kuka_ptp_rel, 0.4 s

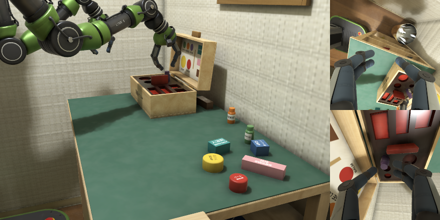R joints -27 31 77 -16 -63 -146, 682 68 152, 12 17 -98, -99 5 -11, 34, tips 0 -26 145, 12 25 147, -12 25 147. L joints 8 -2 133 -6 -91 -173, 458 283 192, 0 -1 -100, 96 29 0, 45, tips 0 32 145, 12 -31 146, -12 -31 146. Torso joints 634. Base. Camera 263 -1071 397, 32 88 -34, 94 -34 0

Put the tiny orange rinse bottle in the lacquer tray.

R: PTP_REL {A1 2.64, A2 -3.57, A3 7.13, A4 -0.91, A5 -3.74, A6 0.61}
R: GRIP(33.8)
L: PTP_REL {A1 0.00, A2 0.02, A3 -0.05, A4 0.00, A5 0.01, A6 0.00}
